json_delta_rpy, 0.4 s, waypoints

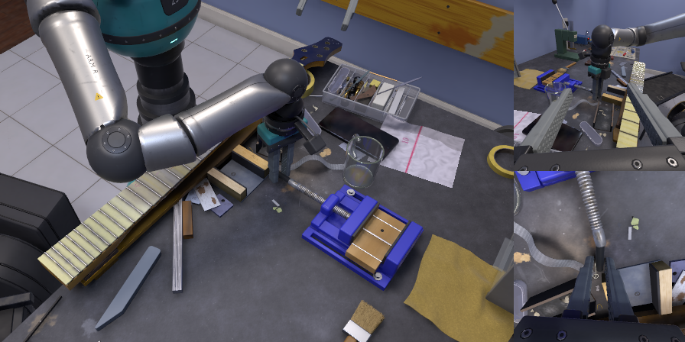R 368 -65 20, 0 0 -100, -38 -93 0, 16. L 299 173 215, 29 -94 -17, -93 -31 18, 80. Camera 664 -551 719, -37 51 -77, 81 58 0

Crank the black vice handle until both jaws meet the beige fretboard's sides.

{"right": {"position": {"x": 0.2, "y": -1.8, "z": -2.5}, "rotation": {"roll": 0.0, "pitch": 0.0, "yaw": 2.5}}}
